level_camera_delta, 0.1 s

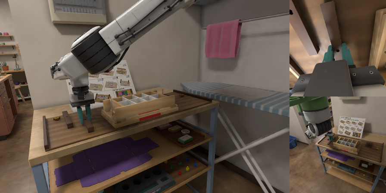R -286 289 714, 0 100 -1, 86 0 52, 24. Base. Camera 1162, -1 26 97, 100 5 0

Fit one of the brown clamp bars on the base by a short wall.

R510470504500500500476 B500500500
